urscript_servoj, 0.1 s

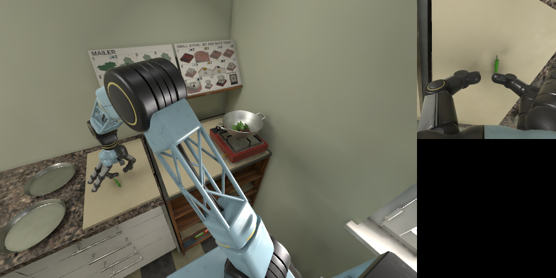R joints -27 32 -1 94 6 53 -85, 678 333 84, -2 7 -100, -32 95 7, 20, tips 0 -23 158, 30 124 157, 0 20 160, -30 124 157. Torso joints 472. Camera 17 165 725, 70 -35 -63, -45 -89 0
servoj([-0.4764, 0.5646, -0.0144, 1.6454, 0.1004, 0.9251, -1.4910])
rq_move(221)
set_thumb([0.000, -0.023, 0.158])
set_index([0.030, 0.124, 0.157])
set_middle([0.000, 0.020, 0.160])
set_ring([-0.030, 0.124, 0.157])
set_torso([0.472])

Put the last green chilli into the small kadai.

servoj([-0.5061, 0.6188, 0.0016, 1.6013, 0.0917, 0.9119, -1.4692])
rq_move(220)
set_thumb([0.000, -0.024, 0.158])
set_ring([-0.030, 0.124, 0.158])
